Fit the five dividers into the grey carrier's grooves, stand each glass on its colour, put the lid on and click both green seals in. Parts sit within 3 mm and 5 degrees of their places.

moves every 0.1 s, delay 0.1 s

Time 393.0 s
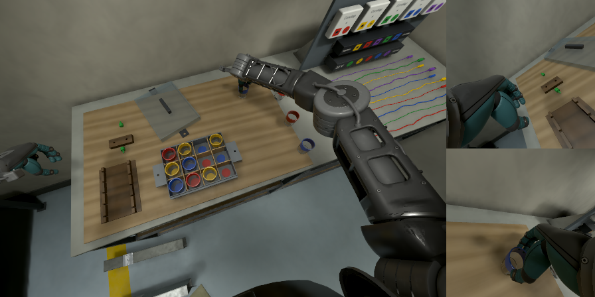C566 R524656405500600500544500590044t515517624i524576625m506576625r490540562e564577312 L367623294500600501534501406027t515474624i523432625m506432625r490460566e370572180

R499465500e509476503
R498451498r500501497
R492452488
R484464473
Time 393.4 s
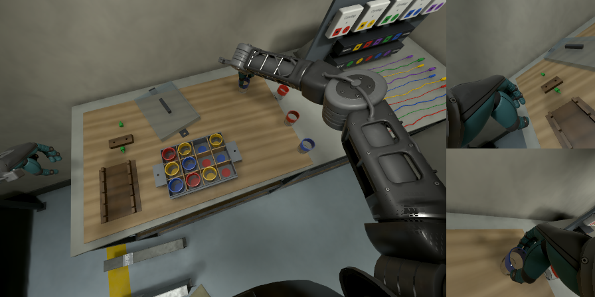C566 R523644404500600500544500590044t515517624i524576625m506576625r490541559e567570313 L367623294500600501534501406027t515474624i523432625m506432625r490460566e370572180

R474481458t500514498r500501499
R470492452
R469499450e501489500
R469501450r500501499e497491500
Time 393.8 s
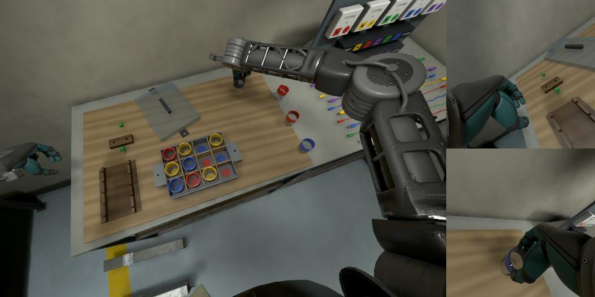C566 R515634390500600501544500590044t515517624i524576625m506576625r490542557e574562313 L367623294500600501534501406027t515474624i523432625m506432625r490460566e370572180

R468501450e493492500
R469500450
R469500449
R469500450
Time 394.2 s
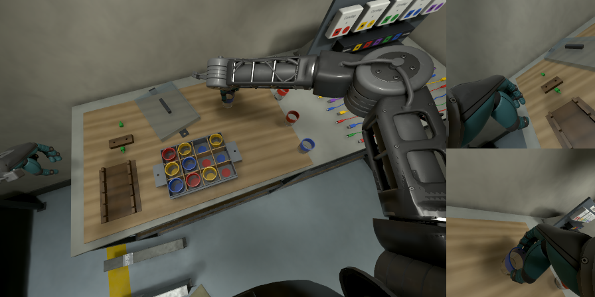C566 R503635370500600501544499590044t515517624i524576625m506576625r490543556e572559313 L367623294500600501534501406027t515474624i523432625m506432625r490460566e370572180

R468500450e480497500
R468500450e477496499
R469500450e474498499 Le499497500
R469500449e472500498
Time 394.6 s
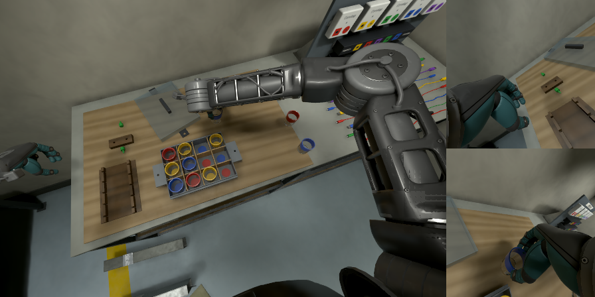C566 R489634347500600501544499590044t515517624i524576625m506576625r490543556e562557312 L367622294500600501534501406027t515474624i523432625m506432625r490460566e370572180

R471501452499500500500
R474504458
R481510469
R488517482
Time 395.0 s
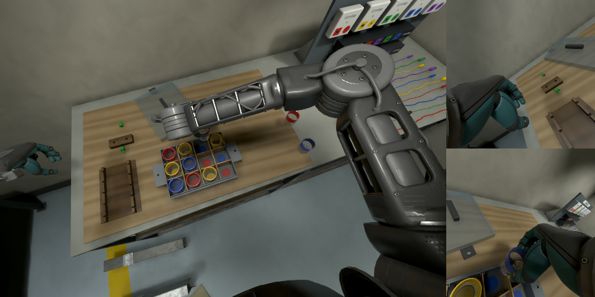C566 R478635329500600500544500590044t515517624i524576625m506576625r490543556e552559311 L367622294500600501534501406027t515474624i523432625m506432625r490460566e370571180

R495517493
R499509498
hold
R500500500
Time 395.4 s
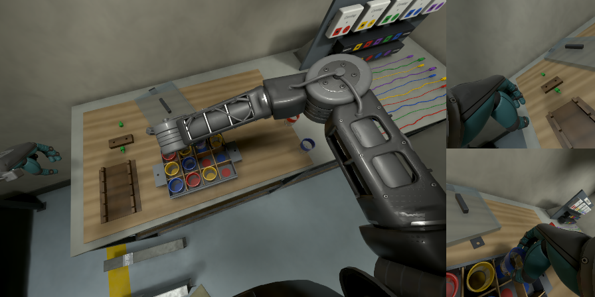C566 R476640326500600500544500590044t515517624i524576625m506576625r490543556e550562311 L367622294500600501534501406027t515474624i523432625m506432625r490460566e370571180

hold
hold
R501510502500500499500
R501520503500500498500e494508499
R500528501e492513499
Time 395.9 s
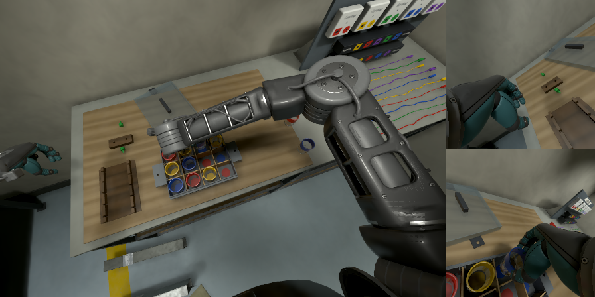C566 R476643327501600500544500590044t515517624i524576625m506576625r490543556e550563311 L367622294500600501534501406027t515474624i523432625m506432625r490460566e370571180

R499527500e493512499
R500523500
R500516501t500511499i500495500m500494499
R500509501t500504500i500498500m500498500
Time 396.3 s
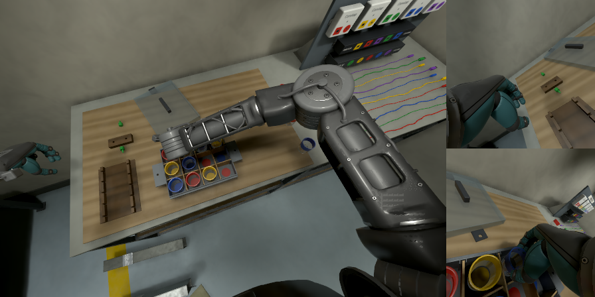C566 R476652327502600500544499590045t515516624i524576625m506576625r490543556e547567310 L367622294500600501534501406027t515474624i523432625m506432625r490460566e370571180

Rt500499500i500501500m500501500
Rt500497500i500503500m500503500
Rt500495500i500505500m500505500
Rt500495500i500506500m500506500r500498504
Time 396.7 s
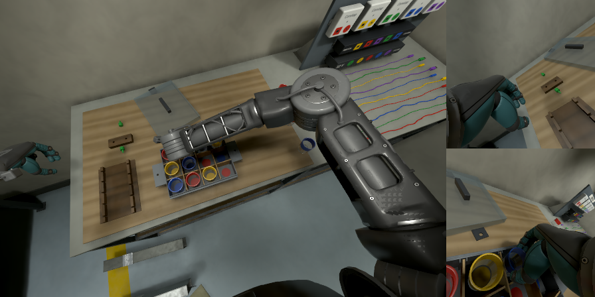C566 R476654327502600500544499590050t515514624i524578626m506578626r490543556e547568310 L367622294500600501534501406027t515474624i523432625m506432625r490460566e370571180

Rt500497500i500503500r500499505
Rt500499500r500499506
R501493500t500498500i500502500m500502500r500499506
R502481500
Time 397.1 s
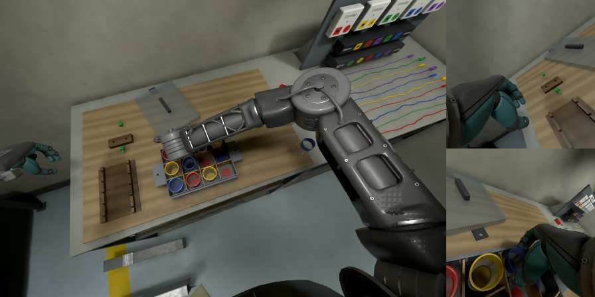C566 R476653327502600500544499590058t515510624i524583626m506583626r490541562e547568310 L367622294500600501534501406027t515474624i523432625m506432625r490460566e370571180

R509475501500497500500r500499503
R521480501500491500500
R536489501500485500500e543481506
R546496501500481500500e553481504
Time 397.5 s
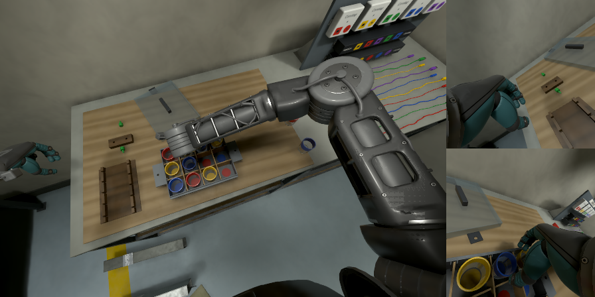C566 R482645327501600500537499593061t515508624i524584626m506585626r490540566e553564312 L367622294500600501534501406027t515474624i523432625m506432625r490460566e370571180

R551499502500480500500
R552501501500480499500
R552500500500479499500
R552500500499479500500
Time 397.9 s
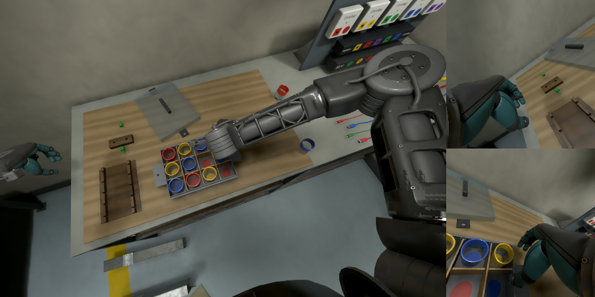C566 R501646327502600501510499600061t515508624i524584626m506585626r490540566e576558312 L367623294500600501534501406027t515474624i523432625m506432625r490460566e370571180

R552500501499479500500e575502476
R552501501499480500500e577513467
R551501500500480500500e578522457
R552501500500480500500e573523448
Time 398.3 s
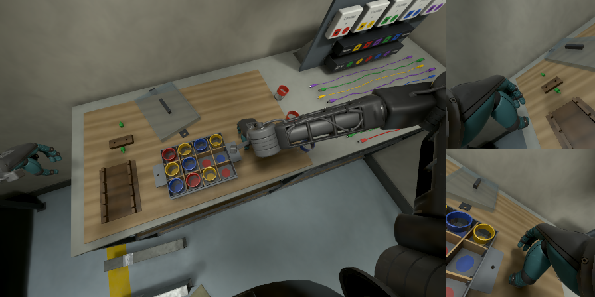C566 R522646328501600500481500598061t515508624i524584626m506585626r490540566e606559303 L367623294500600501534501406027t515474624i523432625m506432625r490460566e370571180

R553500501500479500500e566518441
R553501502500479500500e556515437
R553500501500479500500
R553500500500479500500
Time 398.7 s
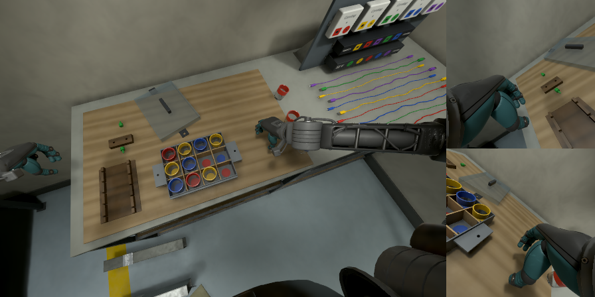C566 R545645328501600500451500587061t515508624i524584626m506585626r490540566e637568275 L367622294500600501534501406027t515474624i523432625m506432625r490460566e370571180

R552500501500480500500
R551500501500480500500
R550500501500480499500e513501461
R549500501500480499500e509498468
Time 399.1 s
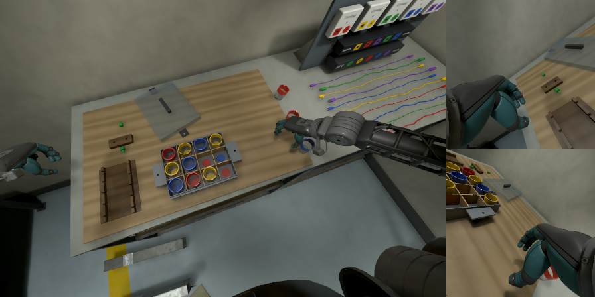C566 R562645328500600500431500573061t515508624i524584626m506585626r490540566e645570258 L367622294500600501534501406027t515474624i523432625m506432625r490460566e370571180

R549501501500480499500e506500474
R548500501500479500500
R542502500499481500500
R528506500500487500500
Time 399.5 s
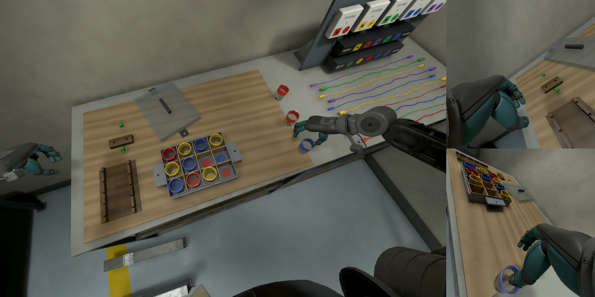C566 R584646328500600500413500549061t515508624i524584626m506585626r490540566e648571245 L367623294500600501534501406027t515474624i523432625m506432625r490460566e370571180

R515508500500493500500
R505506499
hold
hold
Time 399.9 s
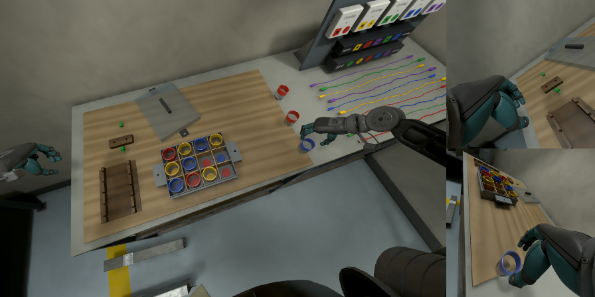C566 R587648328500600500410500544061t515508624i524584626m506585626r490540566e648571245 L367623294500600501534501406027t515474624i523432625m506432625r490460566e370571180

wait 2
R499508499t501503500i500499500m500498499
R498516497t501507500i499497500m500496499r500500499
R498521497t500505500i500495500m500495500r500500501
R498518498t500505500i500495500m500495500r500500501
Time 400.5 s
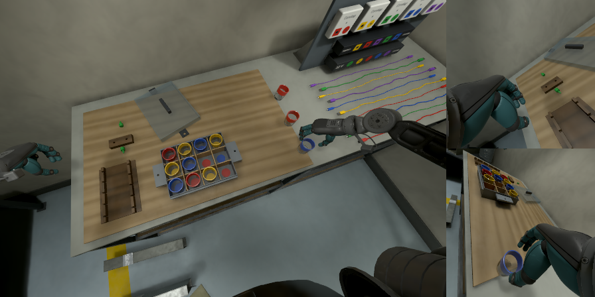C566 R587652328500600500410500544054t515513624i524583626m506582625r490540565e648571246 L367623294500600501534501406027t515474624i523432625m506432625r490460566e370571180

R499511500t500504500i500495500m500495500
R500504500t500504500i500495500m500495500
Rt500499500i500495500m500500501
Rt500502500i500499500m500499500
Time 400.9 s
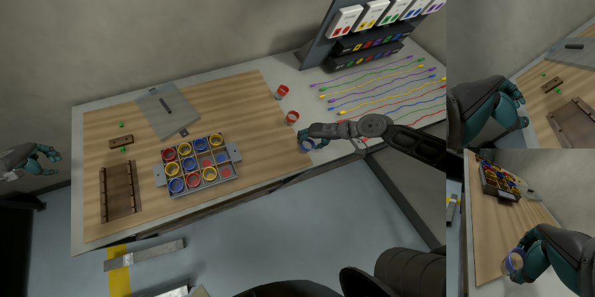C566 R586656327500600500410500544047t515515625i524577626m506577625r490540566e647571248 L367623294500600501534501406027t515474624i523432625m506432625r490460566e370571180

Rt500509499i500497499m500497499r500500498
Rt501515498i499495499m500494498r500500497
Rt501515498i499493499m500493498r500500497
Rt501515498i499492499m500492498r500500497
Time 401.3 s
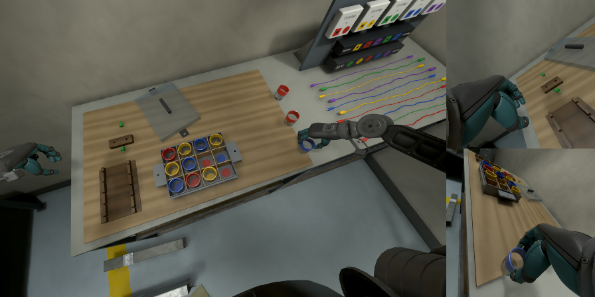C566 R587656327500600500410500544045t515517624i524577625m506577625r490540564e647571248 L367623294500600501534501406027t515474624i523432625m506432625r490460566e370571180

Rr500500497
R500493500r500500497
R500482500r500500497
R499466500
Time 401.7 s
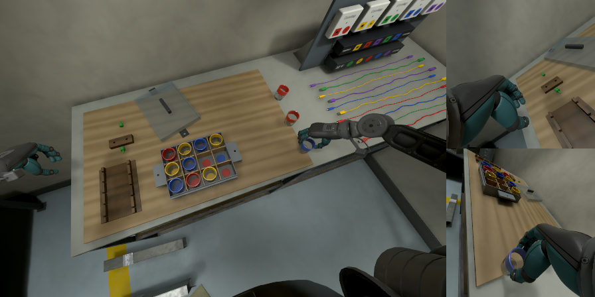C566 R587654327500600500410500544045t515517624i524576625m507577625r490540560e648571247 L367623294500600501534501406027t515474624i523432625m506432625r490460566e370571180

R497453500r500501497e502503485
R486452498
R468464496
R452480494r500501499
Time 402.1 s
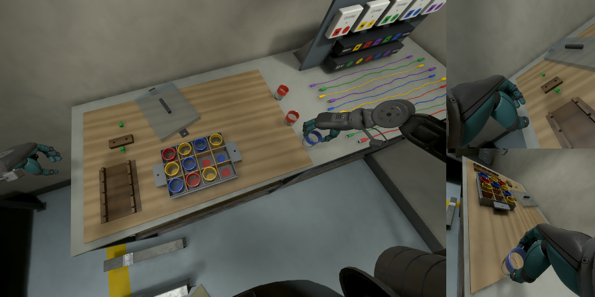C566 R583638327500600500410500544045t515517624i524576625m507576625r490541557e648572242 L367623294500600501534501406027t515474624i523432625m506432625r490460566e370571180

R444491495
R442498494
R442500494r500501499
R441501493
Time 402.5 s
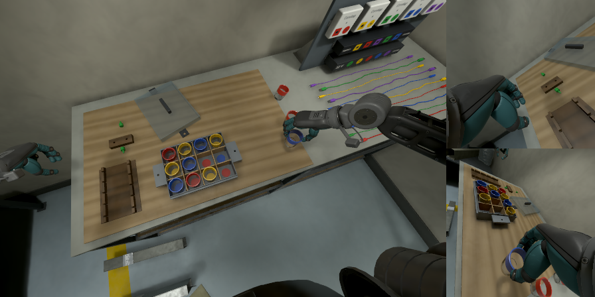C566 R559634324501600500410501544045t515517624i524576625m507576625r490542556e645569256 L367623294500600501534501406027t515474624i523432625m506432625r490460566e370571180

R441500493
R441499493
R442499493
R442500493e470495549
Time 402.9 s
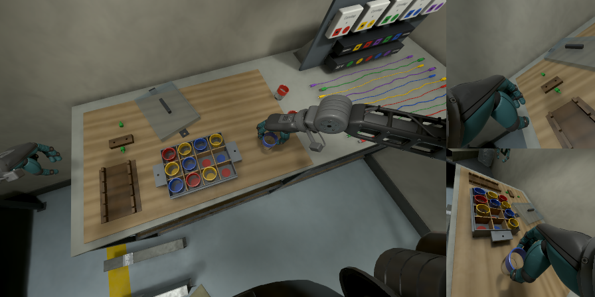C566 R536634321501600500410501544045t515517624i524576625m507576625r490543556e637568274 L367623294500600501534501406027t515474624i523432625m506432625r490460566e370571180

R442500493e464494549
R442499494e459494547
R442500493e456496544
R446501493e456499538
